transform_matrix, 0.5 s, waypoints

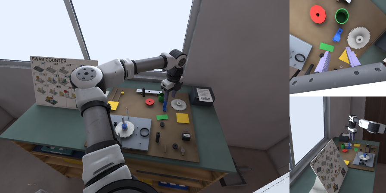R 665 -326 123, -1 1 -100, 30 -95 -1, 46. Base. Head -20 43. Camera 248 -28 596, 68 -25 -69, -34 -94 0
matrix: 0.954 0.301 -0.011 0.665 0.301 -0.954 0.006 -0.326 -0.009 -0.009 -1.000 0.123; gripper: 0.046
base: 0.000 0.000 0.000
head: -0.350 0.758

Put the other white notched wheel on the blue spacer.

matrix: 0.954 0.301 -0.003 0.682 0.301 -0.954 0.004 -0.416 -0.002 -0.005 -1.000 0.069
head: -0.352 0.758
